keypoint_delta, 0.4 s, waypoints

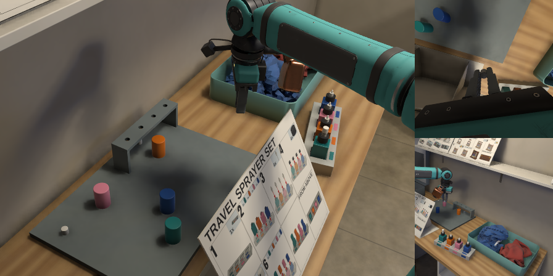R 106 580 838, -1 100 -1, -3 1 100, 14. Base. Camera 824, 3 63 78, 100 -5 0

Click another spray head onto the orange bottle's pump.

R619501565503500506502499495 B500500500
